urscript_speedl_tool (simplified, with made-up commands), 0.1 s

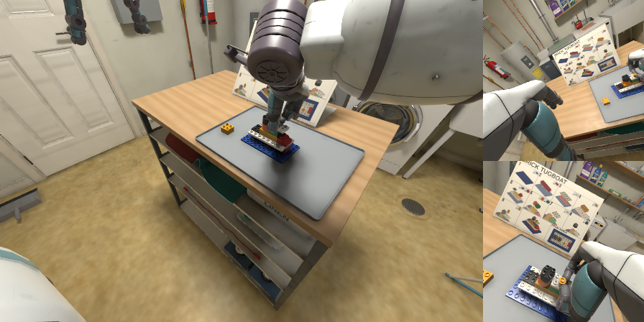R 105 275 429, -6 99 10, 69 -3 72, 0, tips 24 43 133, 27 72 135, 9 56 78. L -267 61 466, 0 100 0, -48 0 -88, 119, tips 21 14 152, 30 -130 154, 6 -130 154. Camera 360, 0 69 73, 100 0 0

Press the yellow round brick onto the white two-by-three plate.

right: speedl(in_tool([-0.001, 0.000, 0.000, 0.00, 0.00, 0.00]), a=5)
right: rq_move(249)
right: set_thumb([-0.003, -0.013, 0.004])
right: set_index([0.000, 0.000, 0.000])
right: set_middle([0.000, 0.000, 0.000])
left: speedl(in_tool([0.001, 0.000, 0.000, 0.00, 0.00, 0.00]), a=5)
left: rq_move(0)
left: set_thumb([0.000, 0.000, 0.000])
left: set_index([0.000, 0.000, 0.000])
left: set_middle([0.000, 0.000, 0.000])
